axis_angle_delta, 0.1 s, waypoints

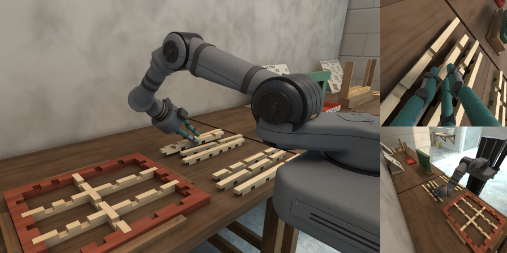R 636 -91 44, -1 -78 -63, 0 -63 78, 22. Base. Camera -52 563 397, 70 -64 -31, -67 -74 1

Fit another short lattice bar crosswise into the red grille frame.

position: -0.7 0.7 3.0; rotation: -1.00 -0.09 0.04 0.5; gripper: 0.9
base: 0.0 0.0 0.0
